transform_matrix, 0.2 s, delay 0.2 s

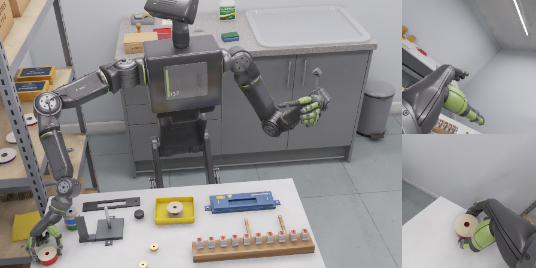R 547 -544 871, 51 6 -86, 11 -99 0, 54, tips 15 11 124, 24 81 126, 6 81 126, -9 40 66, -21 39 59. L 431 292 1227, 24 -97 9, -92 -26 -29, 96, tips 15 12 123, 21 -106 124, 4 -106 125, -13 -107 122, -28 -104 102. Base. Camera 1606 -220 2023, -80 14 -58, 19 98 -3
right matrix: 0.852 0.112 0.512 0.547 0.097 -0.994 0.056 -0.544 0.515 0.002 -0.857 0.871; gripper: 0.054; thumb: 0.015 0.011 0.124; index: 0.024 0.081 0.126; middle: 0.006 0.081 0.126; ring: -0.009 0.040 0.066; little: -0.021 0.039 0.059
left matrix: -0.304 -0.922 0.241 0.431 0.017 -0.258 -0.966 0.292 0.952 -0.290 0.094 1.227; gripper: 0.096; thumb: 0.015 0.012 0.123; index: 0.021 -0.106 0.124; middle: 0.004 -0.106 0.125; ring: -0.013 -0.107 0.122; little: -0.028 -0.104 0.102
base: 0.000 0.000 0.000

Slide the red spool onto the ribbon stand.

right matrix: 0.851 0.112 0.512 0.547 0.097 -0.994 0.056 -0.544 0.515 0.002 -0.857 0.880; gripper: 0.037; thumb: 0.016 0.027 0.123; index: 0.023 0.075 0.125; middle: 0.006 0.074 0.124; ring: -0.010 0.040 0.064; little: -0.021 0.039 0.057
left matrix: -0.305 -0.921 0.241 0.431 0.018 -0.258 -0.966 0.292 0.952 -0.291 0.095 1.227
